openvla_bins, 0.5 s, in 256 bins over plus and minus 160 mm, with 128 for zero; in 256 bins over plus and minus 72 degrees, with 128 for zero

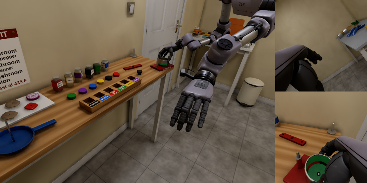R 202 -249 1335, -40 91 12, -73 -40 55, 69, tips 16 8 124, 25 91 125, 5 92 125, -14 85 121, -36 85 109. L 127 87 504, -29 95 8, 44 6 90, 96, tips 15 12 123, 26 -105 124, 5 -106 125, -16 -106 122, -40 -102 103. Base. Camera 1383, 8 -86 -51

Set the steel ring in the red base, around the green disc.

126 141 135 131 130 126 144 127 128 128 128 128 128 128 128 128 128 128 129 128 128 128 128 128 128 128 128 128 255 128 128 128 128 128 128 128 128 128 128 128 128 128 128 128 128 128 128
